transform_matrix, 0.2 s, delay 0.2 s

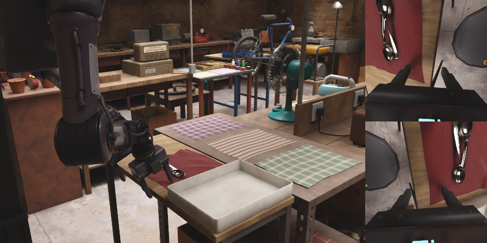R 327 -73 9, 34 -1 -94, 94 -1 34, 76. L 317 85 7, 35 0 -94, -94 1 -35, 76. Base. Camera -176 -902 526, 56 77 -30, 80 -59 -3
right matrix: 0.010 0.941 0.340 0.327 1.000 -0.008 -0.005 -0.073 -0.002 0.340 -0.941 0.009; gripper: 0.076
left matrix: -0.010 -0.938 0.346 0.317 -1.000 0.008 -0.004 0.085 0.001 -0.346 -0.938 0.007; gripper: 0.076
base: 0.000 0.000 0.000

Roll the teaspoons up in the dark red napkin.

right matrix: 0.010 0.941 0.340 0.327 1.000 -0.009 -0.004 -0.072 -0.001 0.340 -0.941 0.005
left matrix: -0.010 -0.938 0.346 0.317 -1.000 0.008 -0.005 0.084 0.002 -0.346 -0.938 0.004
